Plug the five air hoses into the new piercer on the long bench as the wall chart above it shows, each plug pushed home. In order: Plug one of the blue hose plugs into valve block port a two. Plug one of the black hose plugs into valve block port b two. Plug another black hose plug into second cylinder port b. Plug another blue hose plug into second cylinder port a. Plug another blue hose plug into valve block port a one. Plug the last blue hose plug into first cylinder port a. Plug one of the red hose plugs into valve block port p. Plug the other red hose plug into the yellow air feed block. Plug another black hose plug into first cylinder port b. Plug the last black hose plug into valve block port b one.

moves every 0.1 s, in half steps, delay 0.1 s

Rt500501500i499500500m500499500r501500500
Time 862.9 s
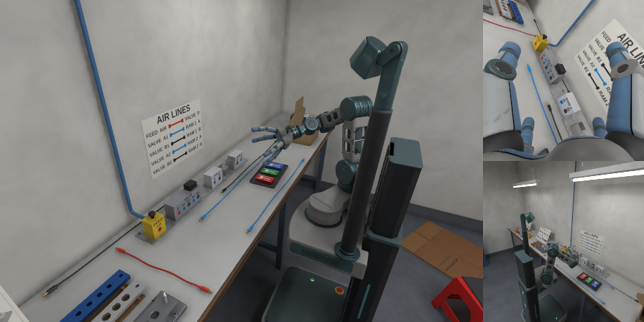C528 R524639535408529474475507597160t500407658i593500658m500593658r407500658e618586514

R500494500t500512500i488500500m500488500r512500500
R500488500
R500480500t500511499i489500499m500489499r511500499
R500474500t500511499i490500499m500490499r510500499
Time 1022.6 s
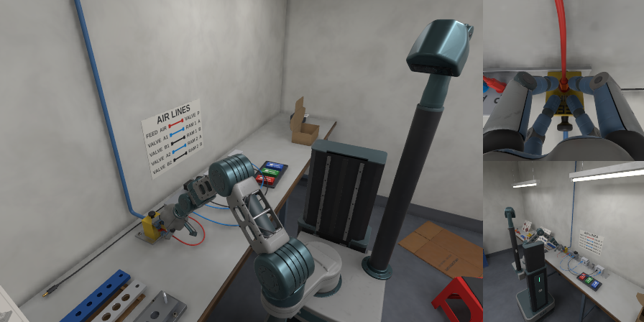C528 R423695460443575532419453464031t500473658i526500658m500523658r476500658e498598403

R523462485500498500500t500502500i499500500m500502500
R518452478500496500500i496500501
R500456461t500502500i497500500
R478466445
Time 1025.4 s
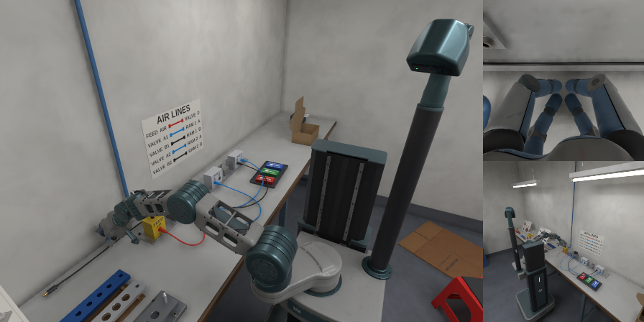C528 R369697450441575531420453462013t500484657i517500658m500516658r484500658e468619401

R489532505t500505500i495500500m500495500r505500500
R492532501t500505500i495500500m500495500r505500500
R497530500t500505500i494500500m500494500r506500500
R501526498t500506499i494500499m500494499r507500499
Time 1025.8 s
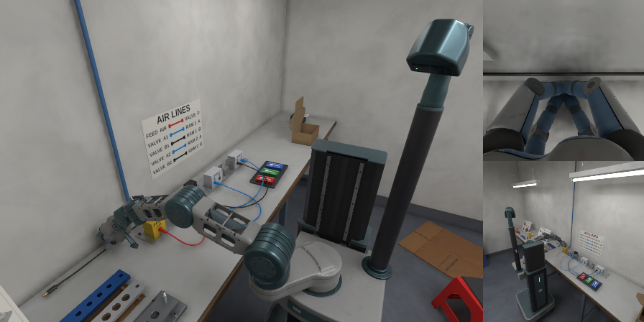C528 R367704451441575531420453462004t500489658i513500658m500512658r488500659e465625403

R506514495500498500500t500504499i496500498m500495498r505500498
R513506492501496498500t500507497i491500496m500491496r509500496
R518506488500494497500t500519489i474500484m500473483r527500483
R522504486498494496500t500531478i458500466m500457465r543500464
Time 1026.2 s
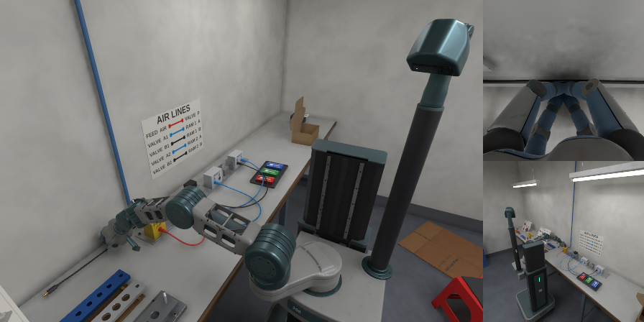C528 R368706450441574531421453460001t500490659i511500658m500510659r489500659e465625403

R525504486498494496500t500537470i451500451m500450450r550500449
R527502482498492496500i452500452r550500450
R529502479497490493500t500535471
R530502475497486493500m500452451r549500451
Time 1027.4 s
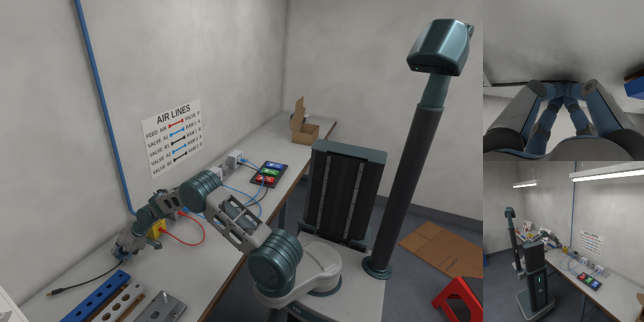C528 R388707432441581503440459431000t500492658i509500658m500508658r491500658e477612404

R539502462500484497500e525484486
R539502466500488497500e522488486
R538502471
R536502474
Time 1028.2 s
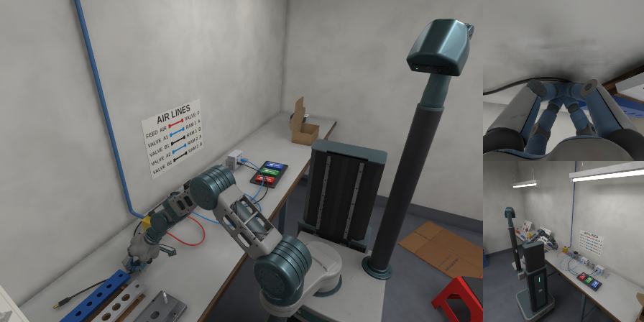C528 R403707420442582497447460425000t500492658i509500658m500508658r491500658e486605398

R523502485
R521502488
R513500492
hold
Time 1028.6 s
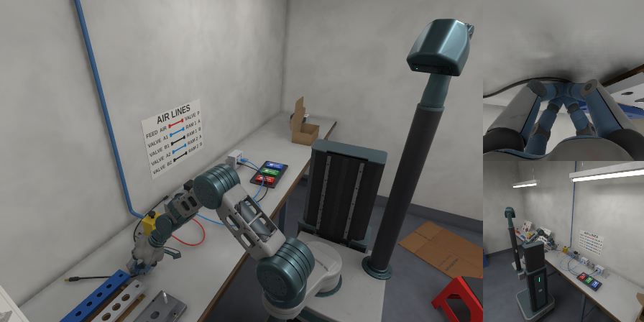C528 R407707417442582497447460425000t500492658i509500658m500508658r491500658e489602396

hold
hold
R507502497
R515502493
R522500489
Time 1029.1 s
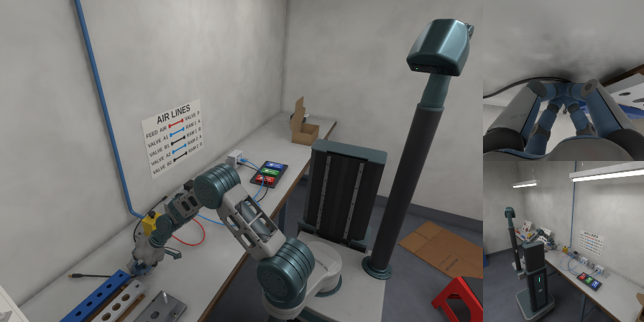C528 R408707417443582497447460425000t500492658i509500658m500508658r491500658e490602396

R522498486
R510486493
R494472501
R484464506
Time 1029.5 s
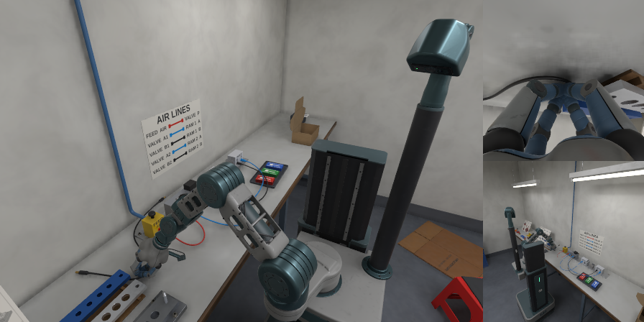C528 R412706415443582497447460425000t500492658i509500658m500508658r491500658e492600394

R481462506
R481462506
R481462506t500533474i455500456m500454455r547500455
R484466506t500528479i460500465m500460464r541500464
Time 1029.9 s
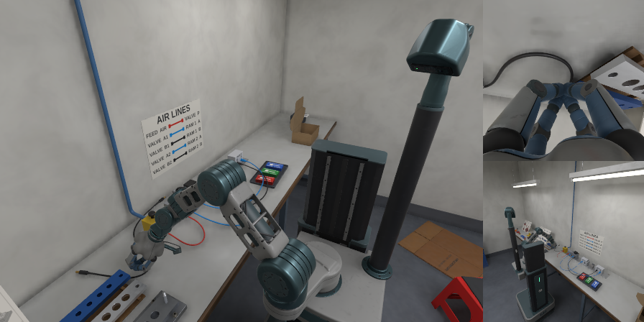C528 R408698416443582497447460425000t500492658i509500658m500508658r491500658e492597393

R485470507t500522484i467500474m500467473r534500473
R490482503t500517489i475500482m500474481r527500481
Rt500511493i483500489m500483488r518500488
Rt500505497i492500495m500492494r509500494
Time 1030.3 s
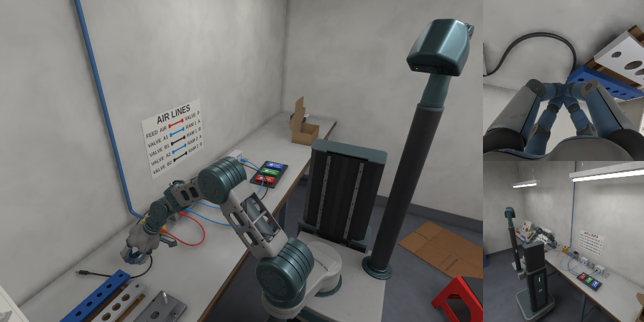C528 R405692417443582497447460425000t500491657i510500658m500509658r491500658e493595392

Rt500502498i497500497m500496497r505500497
R497498500t500502498m500496497r504500497
R481490499t500497499i501500498m500501498r499500498
R460482498t500488500i511500500m500511500r489500499
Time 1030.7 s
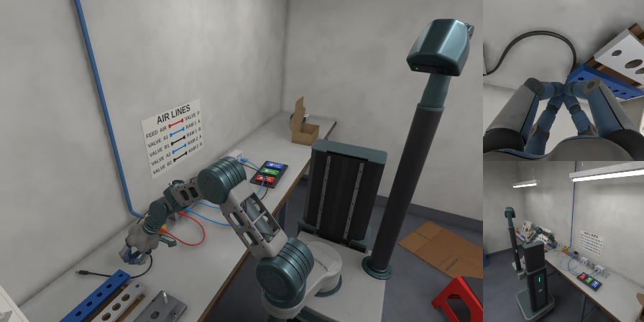C528 R405691417443582497447460425003t500489657i512500657m500511658r488500658e493595392

R441474497t500482500i517500500m500518500r483500499
R426470497499502502500i515500501
R415470496t500493500i508500500m500509500r491500500
R407476496500502503500m500503500r497500500
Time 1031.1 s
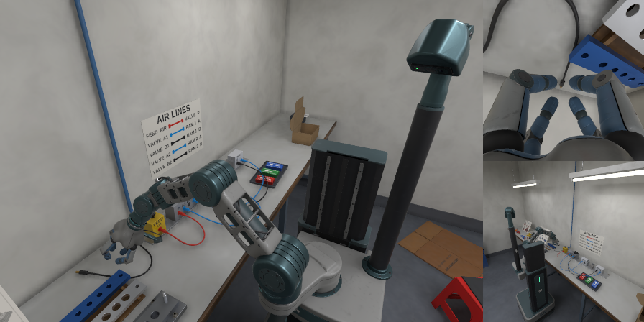C528 R391686416443582497447459426036t500472657i527500657m500527657r473500657e487598393

R405486496500502503500t500501500m500500501
R407496496500502503500i499500500m500499500r501500500
R415506499
R426510497500502503500
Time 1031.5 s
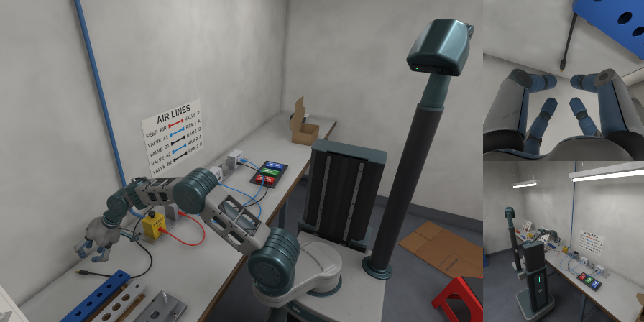C528 R372684416442581497446459426036t500472657i528500657m500528658r472500657e475605395

R443510497t500501500m500499500
R460506498500502503500r501500500
R478504499i499500500m500499500
hold
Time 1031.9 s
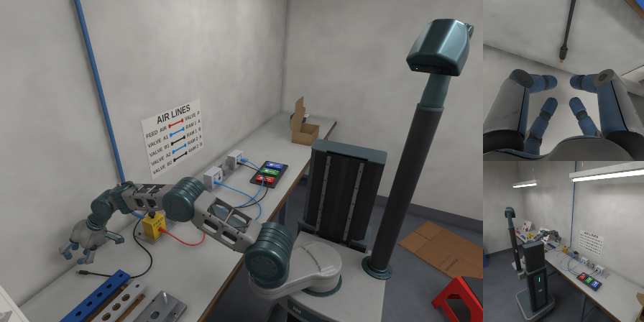C528 R361685415442581498445459427035t500473657i527500657m500527658r473500657e466614398

R500500500
hold
R500502500
R498518499
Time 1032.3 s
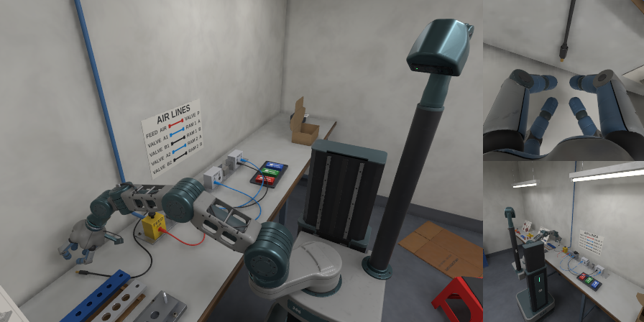C528 R360686415441581498445459427034t500473657i526500657m500527658r473500657e466615398

R497538500500502500500
R496554499498504499500
R497562498
R497560498500502500500
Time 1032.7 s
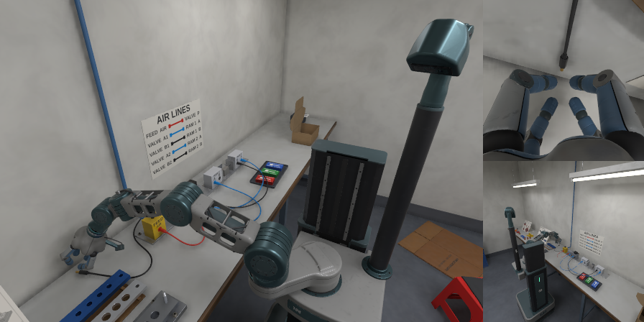C528 R359694415442581499444458428034t500473657i526500657m500527658r473500657e464618399

R497552500
R499538502
R500526500
R501514498
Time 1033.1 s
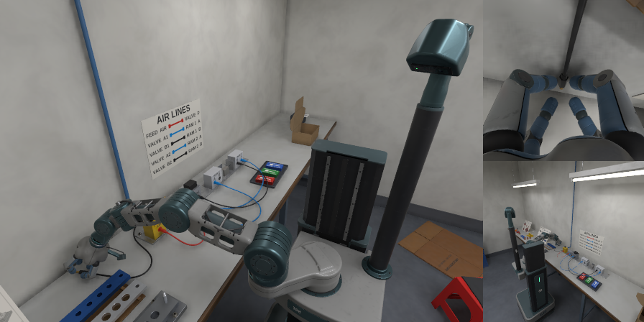C528 R359704415442581499444459429034t500473657i526500657m500527658r473500657e462624399

hold
R500502500
hold
Rt500504501i496500501m500495500r504500501
hold
Rt500504500i496500500m500495500r505500500
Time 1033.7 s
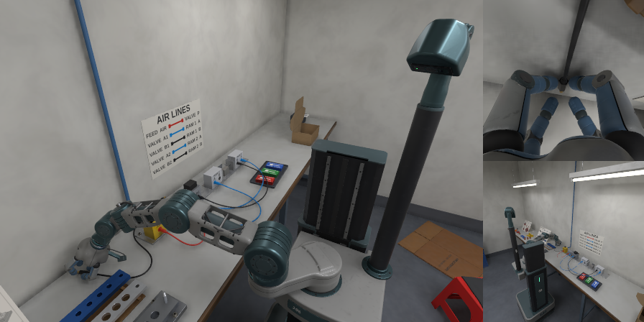C528 R359705415441581499444459429029t500476658i524500657m500524658r475500658e462625399

Rt500506500i495500500m500495500r506500500
Ri494500500m500495500r506500500
Rt500505500m500495500r506500500
Rt500507499i493500499m500495500r506500500
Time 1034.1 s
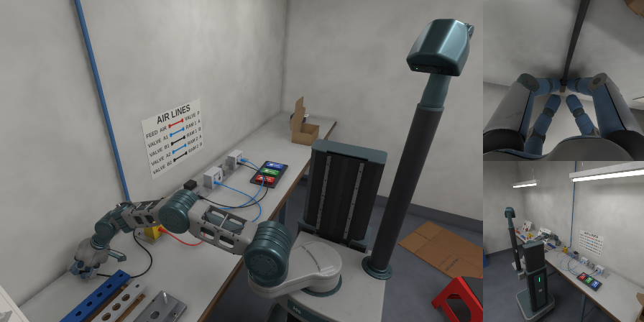C528 R359706415441581499444459429019t500481658i520500659m500519658r482500658e462625399

Rt500507499i492500499m500495500r506500500
Rt500508499i491500499m500495500r506500500
Rt500508499i490500498m500495500r506500500
Rt500509498i488500497m500494499r506500499
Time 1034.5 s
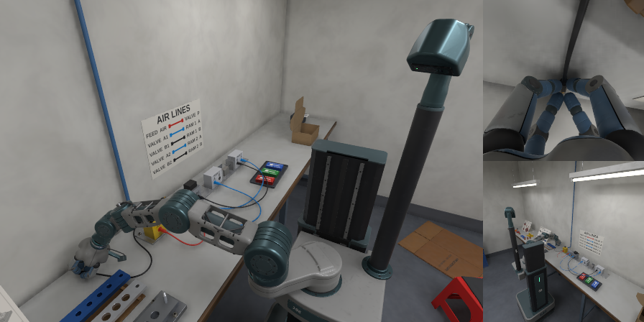C528 R359705415441581499444459429010t500484660i519500661m500513658r488500658e462625399

Rt500510497i487500496m500494499r506500499
Rt500507496i490500495m500497498r504500498
Rt500521488i469500482m500477486r524500485
Rt500533478i452500463m500460468r541500467
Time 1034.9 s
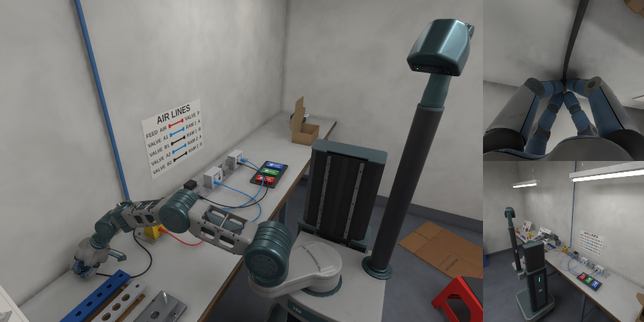C528 R359705415441581499444459429006t500486660i519500661m500511658r490500659e462625399

Rt500539469i443500447m500452453r549500451
Rt500539470r548500452
Ri448500450m500454454
hold
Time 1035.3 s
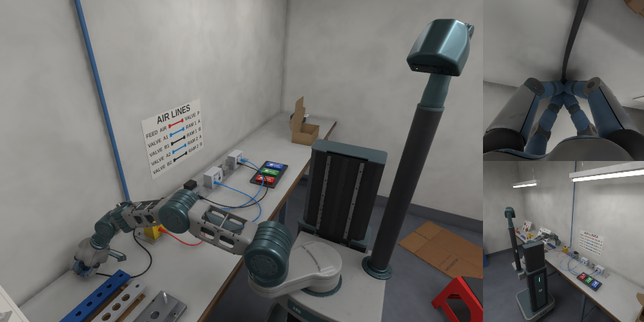C528 R359705415441581499444459429002t500487659i514500659m500508657r493500657e462625399

hold
R502498504500502500500
R505494511500504500500
R508492520499506502500
R512490525499506502500
R517494532500504500500e511498508
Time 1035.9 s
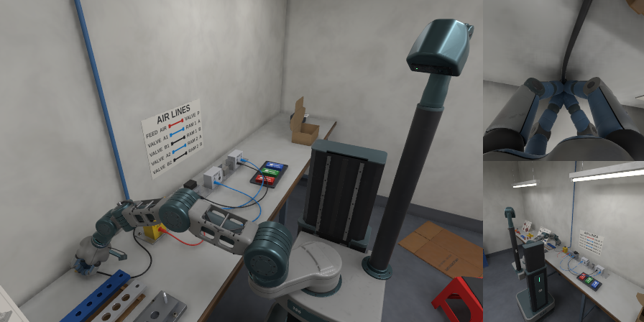C528 R360704417441581501442458430002t500487659i514500659m500508657r493500657e462624399

R520496534501504498500e511498508
R524496542500504500500e512490518
R528492547500506500500
R531478549500512500500
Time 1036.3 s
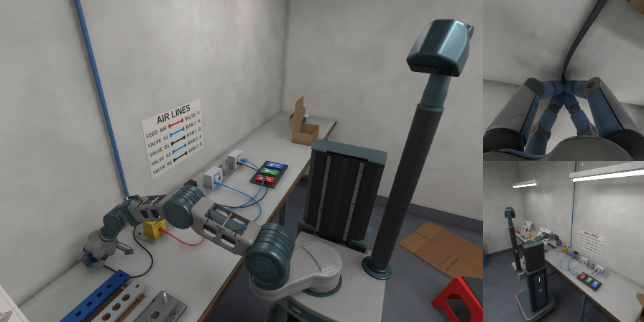C528 R364703424441581502440458432002t500487659i514500659m500509657r493500657e465623402

R531462539500516500500
R532442525500516500500
R530426509501514498500
R530416492
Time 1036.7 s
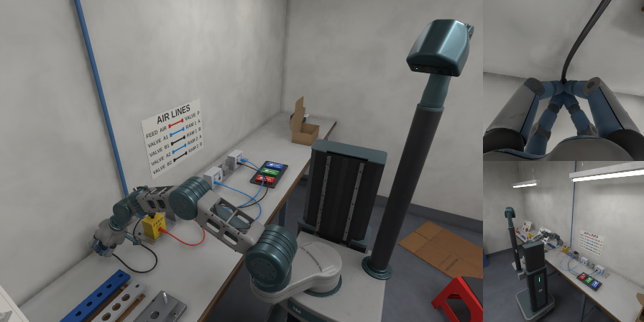C528 R372694433441581509433458439002t500487659i514500659m500508657r493500657e472612401

R533416481501500498500
R535416478500496500500
R533416474498494499500
R532418469500494497500
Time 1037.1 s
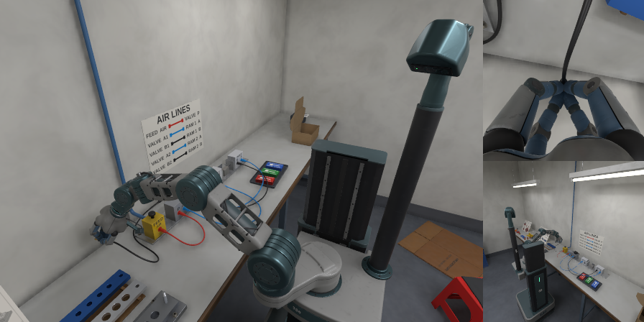C528 R379676430441580510432458440002t500487659i514500659m500508657r493500657e480600395

R533420467501494498500
R534422458500494500500
R533424453498494499500
R533430447500492497500
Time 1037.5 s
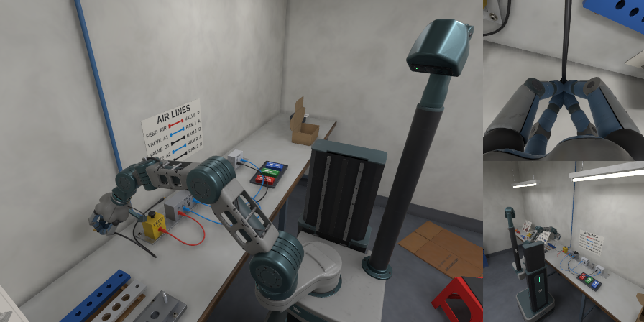C528 R385661423441580508434458437002t500487659i514500659m500509657r493500657e487593391

R533434443500490497500
R533438435500488500500
R531442431500486500500
R531446429498488499500
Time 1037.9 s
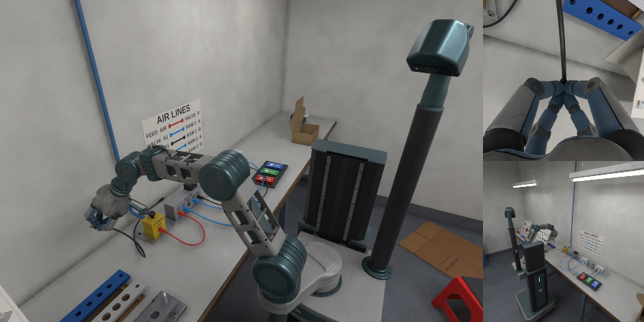C528 R392647411441581504439458433002t500487659i514500659m500509657r493500657e497586383

R530450426500488497500
R532452427501488498500
R535452427500488500500
R541450431498490499500
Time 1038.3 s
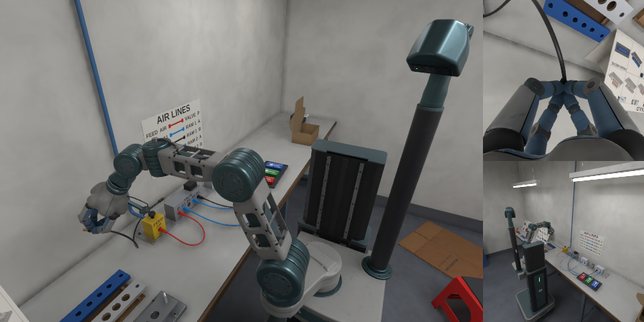C528 R398636396441581499445459428002t500487659i514500659m500509657r493500657e505581376

R545448436498490499500
R548448439498490499500
R550448443500492500500
R554448445
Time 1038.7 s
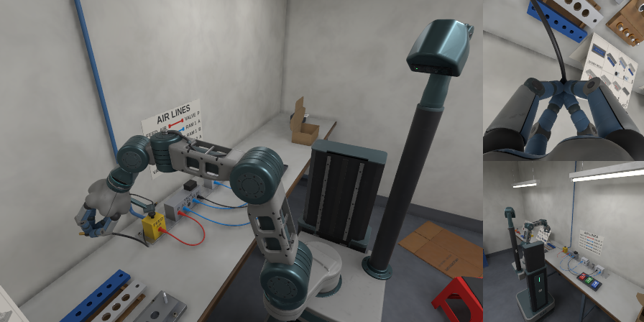C528 R408625382441581494450458424002t500487659i514500659m500509657r493500657e515578370

R557448447
R559446451500502497500
R561446452500504497500
R562446453
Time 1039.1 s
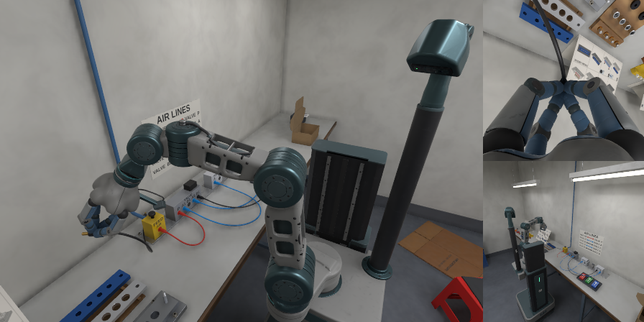C528 R421613370441581494450458424002t500487659i514500659m500509657r493500657e529575363

R561446455500504500500
R562446458
R564446457
R565446460500504497500
